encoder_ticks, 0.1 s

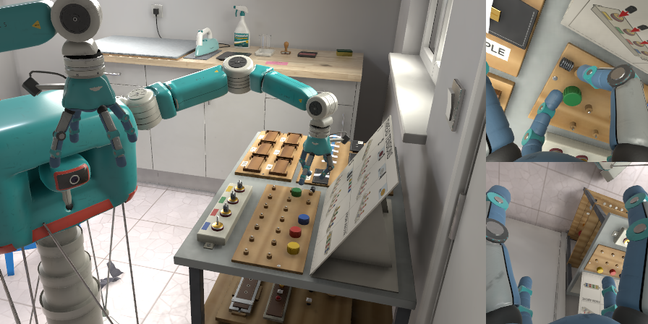R joints 142 42 -101 71 139 -99 -35, 438 -88 1156, 0 0 -100, 0 100 0, 126, tips 0 -73 123, 72 0 123, 0 72 123, -72 0 123. L joints 90 92 -97 75 -70 80 8, 460 591 870, -1 -1 -100, 98 17 -1, 25, tips 0 23 123, 95 0 110, 0 -16 122, -96 0 109. Torso joints 320. Base. Camera 1072 -431 1450, -60 68 -42, 75 67 2
3666,2528,903,2859,3633,921,1644,126,0,-73,123,72,0,123,0,72,123,-72,0,123,3076,3090,949,2899,1247,2958,2143,25,0,23,123,95,0,110,0,-16,122,-96,0,109,320,0,0,2048

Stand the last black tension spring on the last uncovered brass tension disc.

3666,2528,902,2859,3633,921,1644,126,0,-73,123,72,0,123,0,72,123,-72,0,123,3061,3090,944,2906,1250,2932,2285,18,0,17,121,93,0,112,0,-11,120,-92,0,112,320,0,0,2048
